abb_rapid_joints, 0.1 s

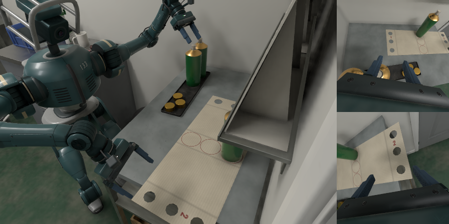R joints 111 28 -110 80 -76 48 42, 622 -67 107, 44 38 -81, 23 -92 -31, 105. L joints 108 106 -58 108 -80 94 4, 324 525 277, 70 -1 -71, -2 -100 0, 55. Torso joints 255. Base. Camera 983 -248 656, -59 52 -63, 70 72 -6
T_ROB_R: MoveAbsJ [110.7,27.7,-110.3,80.2,-75.5,48.3,41.6], vmax, fine, tool0;
T_ROB_R: g_MoveTo 105.0;
T_ROB_L: MoveAbsJ [108.0,106.0,-57.9,108.3,-80.4,93.9,3.6], vmax, fine, tool0;
T_ROB_L: g_MoveTo 55.1;
Set_torso [255.1];
Set_base [0.0,0.0,0.0];

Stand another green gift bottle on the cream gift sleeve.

T_ROB_R: MoveAbsJ [110.7,27.6,-110.3,80.1,-75.5,48.3,41.5], vmax, fine, tool0;
T_ROB_L: MoveAbsJ [108.4,109.7,-55.5,105.9,-78.7,97.8,-1.4], vmax, fine, tool0;
Set_base [0.0,0.2,0.0];
